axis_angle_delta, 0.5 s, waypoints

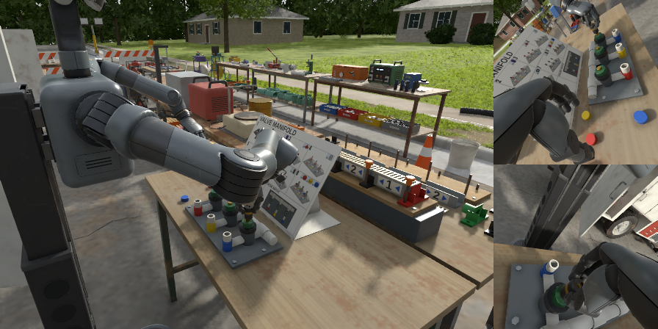R 447 -179 144, 0 0 -100, -78 63 0, 18, tips 17 30 123, 25 64 124, 6 65 124, -13 42 56. L 463 297 205, 0 0 -100, -45 89 0, 69, tips 17 -4 124, 27 -89 125, 6 -90 125, -13 -40 66. Base. Camera -14 -903 665, 49 78 -39, 85 -53 0

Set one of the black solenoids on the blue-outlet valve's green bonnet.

right position: 0.0 0.0 -0.5; rotation: -0.21 -0.78 -0.59 0.1; gripper: 0.4; thumb: 0.4 3.0 -1.2; index: -0.1 -1.6 -0.5; middle: 0.0 -1.5 -0.7; ring: 0.0 0.0 0.0
left position: 0.0 0.0 0.0; gripper: 6.9; thumb: 0.0 0.0 0.0; index: 0.0 0.0 0.0; middle: 0.0 0.0 0.0; ring: 0.0 0.0 0.0
base: 0.0 0.0 0.0
